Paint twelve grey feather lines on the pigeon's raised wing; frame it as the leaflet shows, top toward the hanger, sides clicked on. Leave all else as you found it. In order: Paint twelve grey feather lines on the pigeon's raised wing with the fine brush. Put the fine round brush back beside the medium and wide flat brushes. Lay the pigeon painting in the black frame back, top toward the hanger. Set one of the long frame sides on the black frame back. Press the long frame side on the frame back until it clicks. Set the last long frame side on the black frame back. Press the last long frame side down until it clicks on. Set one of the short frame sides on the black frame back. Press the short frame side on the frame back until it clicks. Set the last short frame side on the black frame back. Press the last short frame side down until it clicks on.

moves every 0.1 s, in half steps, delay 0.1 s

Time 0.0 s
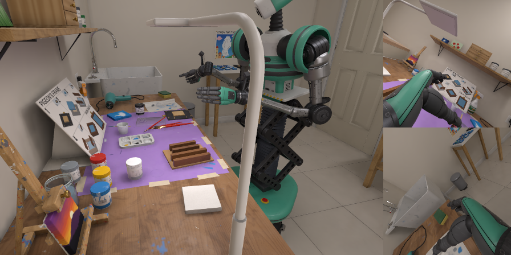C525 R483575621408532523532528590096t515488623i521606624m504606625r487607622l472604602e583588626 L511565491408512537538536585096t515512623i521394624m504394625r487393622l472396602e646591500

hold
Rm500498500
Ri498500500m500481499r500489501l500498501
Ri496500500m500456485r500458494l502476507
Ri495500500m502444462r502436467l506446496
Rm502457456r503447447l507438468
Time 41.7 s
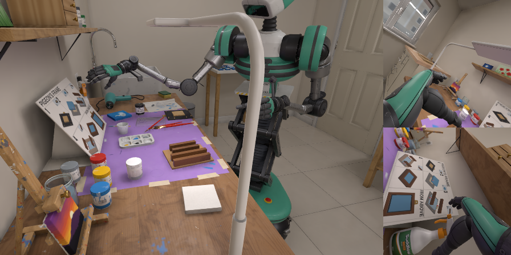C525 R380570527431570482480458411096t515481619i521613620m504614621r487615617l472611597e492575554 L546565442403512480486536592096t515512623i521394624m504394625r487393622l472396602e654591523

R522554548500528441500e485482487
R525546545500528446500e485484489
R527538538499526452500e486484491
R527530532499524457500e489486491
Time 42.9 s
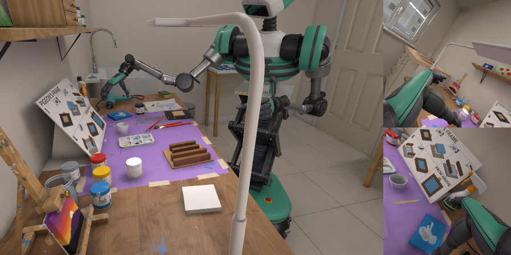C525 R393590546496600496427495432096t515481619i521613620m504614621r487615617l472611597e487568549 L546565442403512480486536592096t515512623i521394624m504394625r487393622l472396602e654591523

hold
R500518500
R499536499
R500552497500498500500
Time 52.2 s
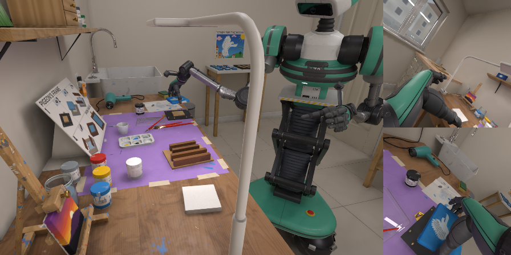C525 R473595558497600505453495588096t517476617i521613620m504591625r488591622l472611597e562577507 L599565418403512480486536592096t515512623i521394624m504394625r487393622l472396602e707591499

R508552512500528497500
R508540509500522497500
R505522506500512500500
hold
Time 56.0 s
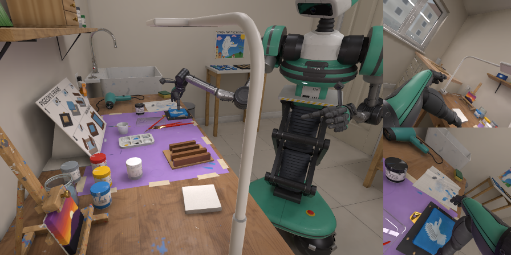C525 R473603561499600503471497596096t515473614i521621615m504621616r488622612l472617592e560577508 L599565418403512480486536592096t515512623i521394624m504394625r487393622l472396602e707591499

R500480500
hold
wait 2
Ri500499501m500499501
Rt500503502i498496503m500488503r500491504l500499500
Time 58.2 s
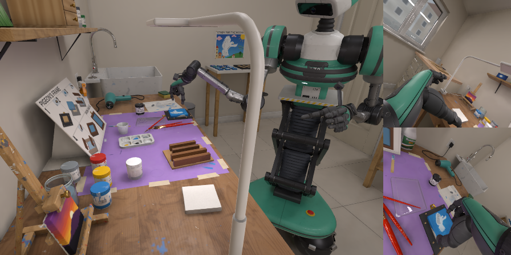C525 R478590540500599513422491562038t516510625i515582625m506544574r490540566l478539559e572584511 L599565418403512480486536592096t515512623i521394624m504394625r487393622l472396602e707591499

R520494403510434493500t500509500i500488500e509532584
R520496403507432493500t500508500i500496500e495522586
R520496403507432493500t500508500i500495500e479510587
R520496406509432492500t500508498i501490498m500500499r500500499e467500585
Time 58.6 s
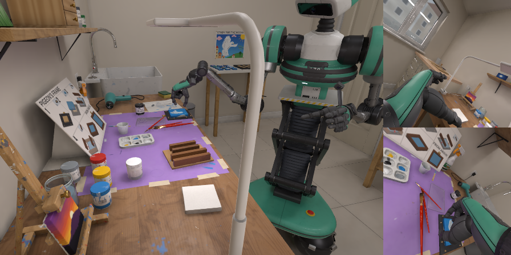C525 R482589520496598521402492518019t515522625i515568625m506543574r490540566l478539559e574590528 L599565418403512480486536592096t515512623i521394624m504394625r487393622l472396602e707591499

R520498406509434492500t500501500i500499500m500501500r500501500e463494563
R521500405509434495500t500505499i500496499m500501500r500501500e473494533
R521500402507434502500t501517495i502486495m500500498r500500498l500500498e488496514
R521500402505432506500t500502500i500499500m500499500r500499500l501500500
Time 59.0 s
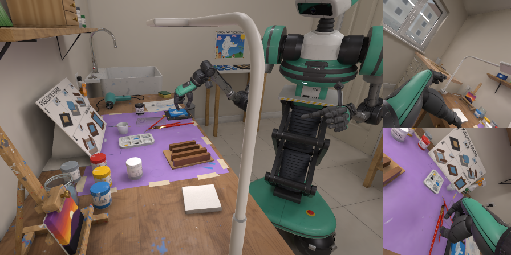C525 R486589500490596525404497471012t515528624i516564625m506544574r490541566l478539559e568590540 L599565418403512480486536592096t515512623i521394624m504394625r487393622l472396602e707591499

R523502403504432510500t500496501i499505501
R523504403504434510500t499490503i498511503r500500501l500500501
R523504403504434510500m500500501
R520504403504434510500
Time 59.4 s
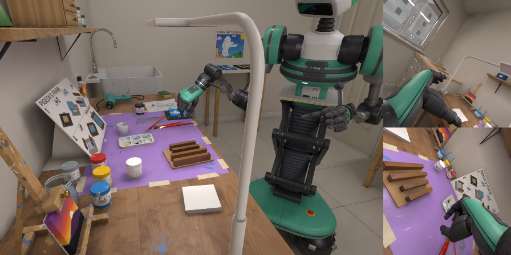C525 R491589480473594521429495429009t515530624i516564625m506543574r490540566l479539559e566589541 L599565418403512480486536592096t515512623i521394624m504394625r487393622l472396602e707591499

R518506405504434510500t500499500
R518506405504432510500
R518506405504432510500
R518506416504436510500
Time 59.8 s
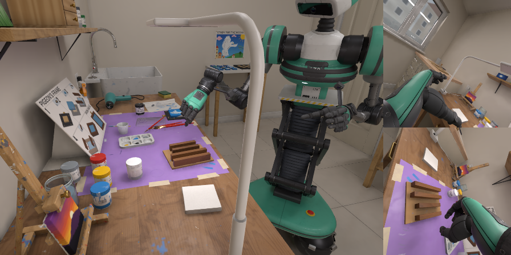C525 R495591460459591508470495405011t515528624i515565625m506543574r490540566l478539559e560586540 L599565418403512480486536592096t515512623i521394624m504394625r487393622l472396602e707591499

R511508435502442509500
R508520449502450509500
R506536456501458507500
R506546462501464504500
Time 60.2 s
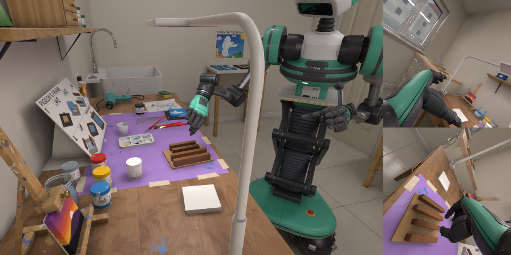C525 R499593444453588493512498401011t515528624i515565625m506543575r490540566l478539559e554582538 L599565418403512480486536592096t515512623i521394624m504394625r487393622l472396602e707591499

R503546470501466504500
R501536480501474504500
R500518492500486503500
hold
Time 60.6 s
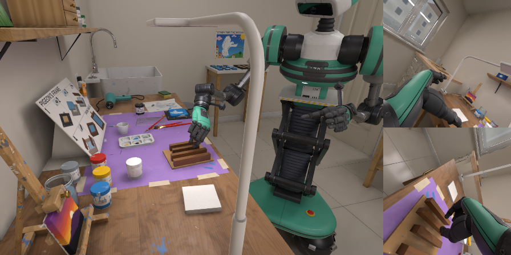C525 R500602437453587483535500406011t515528624i515565625m506543575r490540566l478539559e551581537 L599565418403512480486536592096t515512623i521394624m504394625r487393622l472396602e707591499

hold
hold
hold
R492516500
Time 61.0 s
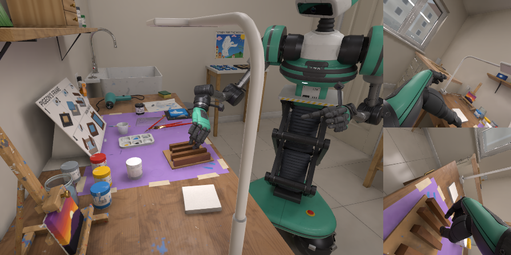C525 R500603437453586481537500407011t515528624i515565625m506543575r490540566l478539559e551581537 L599565418403512480486536592096t515512623i521394624m504394625r487393622l472396602e707591499

R483532499500498497500
R486538499
R493530498
R500518500e510508496
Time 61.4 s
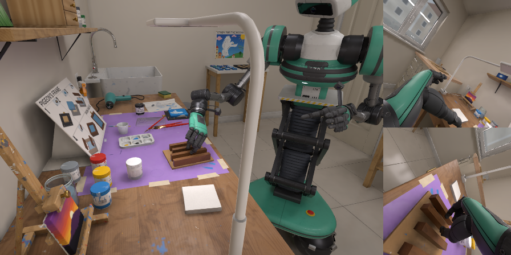C525 R497609437454587481538500407011t515528624i515565625m506543575r490540566l478539559e551580536 L599565418403512480486536592096t515512623i521394624m504394625r487393622l472396602e707591499

Re507506496
hold
hold
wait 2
R500500500t500505500i500497500
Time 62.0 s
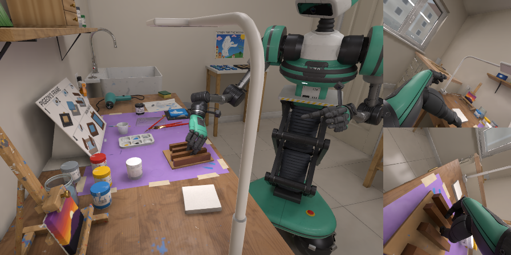C525 R497610437454587481538500407011t515528624i515565625m506543575r490540566l478539559e552581536 L599565418403512480486536592096t515512623i521394624m504394625r487393622l472396602e707591499

hold
Ri500496500
Rt500504500i500496500
Rt500504500i500496500
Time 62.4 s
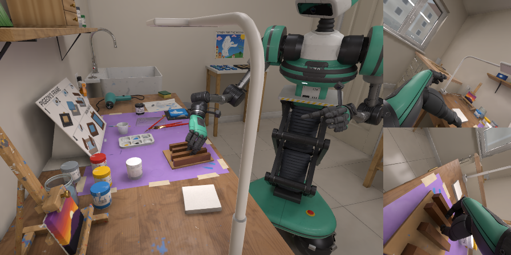C525 R497610437454587481538500407006t515532624i515562625m506543574r490540566l478539559e552581536 L599565418403512480486536592096t515512623i521394624m504394625r487393622l472396602e707591499

Rt500501500i500499500
Rt501510497i502491497m500500498r500500499l501500499
Rt502520492i503481492m500500497r500500497l501500497
Rt503527488i505474488
Rm500500497r500500497
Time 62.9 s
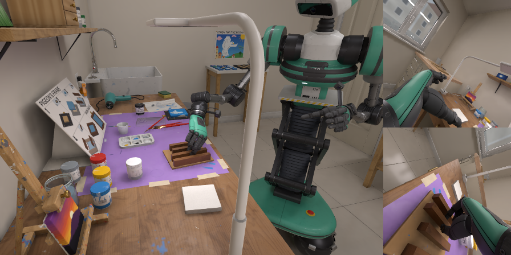C525 R497610437454587481538500407003t515534624i516560625m506543573r490540565l479539558e552581536 L599565418403512480486536592096t515512623i521394624m504394625r487393622l472396602e707591499

Rt503526489m500500497r500500497l500500498
Ri505474488m500500497l500500498
Rm500500497r500500497l501501498
Rm500500497r500500497l501501498
hold
Rm500500498l501498500
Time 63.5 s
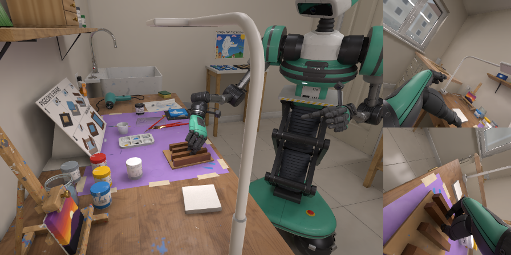C525 R497610437454587481538500407002t516535624i516560625m507544567r490540559l479540554e552581536 L599565418403512480486536592096t515512623i521394624m504394625r487393622l472396602e707591499

hold
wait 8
R499470501
R497444508500502500500
R489438535499516501500
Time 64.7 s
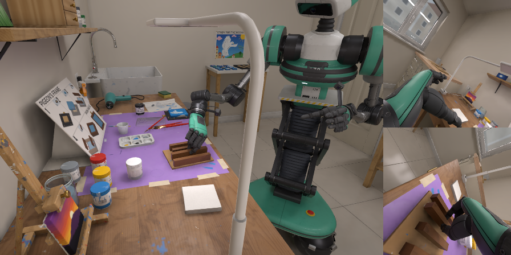C525 R497606437454587481538500407002t516535624i516560625m507544566r490540559l480538554e552581536 L599565418403512480486536592096t515512623i521394624m504394625r487393622l472396602e707591499

R481458569500530500500
R473474595500542500500
R468484608499546499500e530518559
R465492613499548499500e537518555
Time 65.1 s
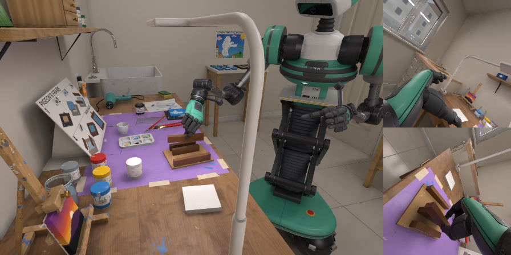C525 R492598452451587491516499401002t516535624i516560625m507544566r490540559l480538554e552582544 L599565418403512480486536592096t515512623i521394624m504394625r487393622l472396602e707591499

R465494616500550500500e540516550
R464494617500550500500
R462496619500550500500
R462496619500552500500
